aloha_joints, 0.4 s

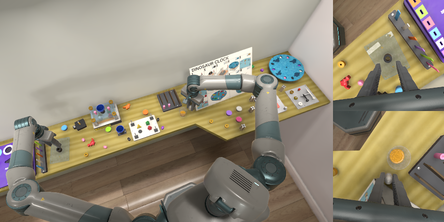R joints 83 41 -93 103 -97 84 126, 600 -216 879, 0 0 -100, 90 44 0, 21. L joints 98 56 -112 63 -79 79 -29, 670 586 935, 0 0 -100, 55 83 0, 42. Torso joints 713. Base. Camera 61 143 2041, 44 -16 -88, -40 -92 -3
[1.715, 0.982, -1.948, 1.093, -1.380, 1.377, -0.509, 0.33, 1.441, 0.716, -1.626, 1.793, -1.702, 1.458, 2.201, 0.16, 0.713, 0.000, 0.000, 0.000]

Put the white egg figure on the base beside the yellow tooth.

[1.722, 0.982, -1.953, 1.094, -1.376, 1.380, -0.509, 0.33, 1.557, 0.710, -1.601, 1.812, -1.595, 1.536, 2.199, 0.00, 0.711, 0.000, 0.000, 0.000]
